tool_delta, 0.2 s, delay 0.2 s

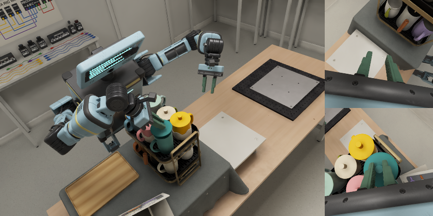R -114 659 593, 54 83 11, 18 1 -98, 17. L 94 784 888, -23 82 -53, -92 0 40, 31. Base. Camera 1237, -11 69 71, 99 16 0

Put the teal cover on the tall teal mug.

R493500511500501497483 L500500500 B500500500
